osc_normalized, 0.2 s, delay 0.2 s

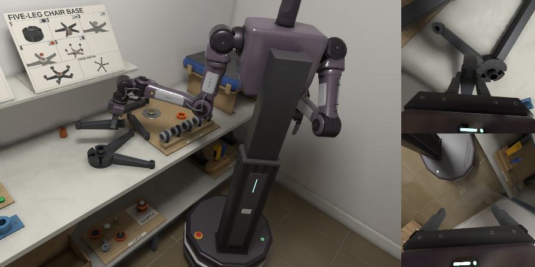R 239 -244 109, 0 0 -100, 96 26 0, 110. L 64 663 142, -6 25 -97, -99 -16 2, 33. Base. Camera -1095 384 961, 81 -9 -58, -2 -99 13

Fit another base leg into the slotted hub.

[0.000, 0.000, 0.000, 0.000, 0.000, 0.000, -1.00, -0.274, 0.211, -0.090, -0.007, -0.019, 0.174, 1.00, 0.000, 0.000, 0.000]
